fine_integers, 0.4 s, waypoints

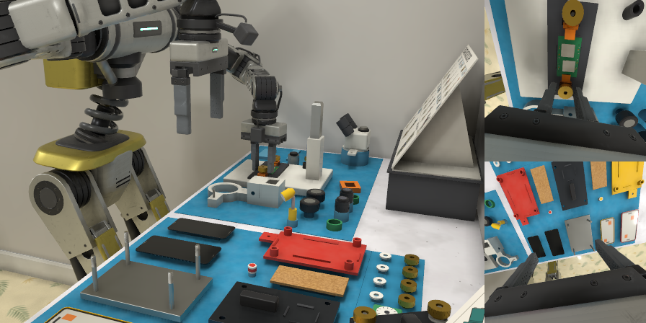R 380 -300 1037, 0 0 -100, 0 -100 0, 110. L 317 208 797, 0 0 -100, 99 -14 0, 34. Base. Camera 723 -1021 1211, -34 89 -30, 93 36 1
38017,-29988,103679,-31414,5,6,11000,31732,20795,79724,23701,20550,-16,3382,0,0,0

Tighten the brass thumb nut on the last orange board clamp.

38026,-29992,103681,-31414,8,5,11000,31723,20795,79780,23530,20761,6,1982,-9,6,1
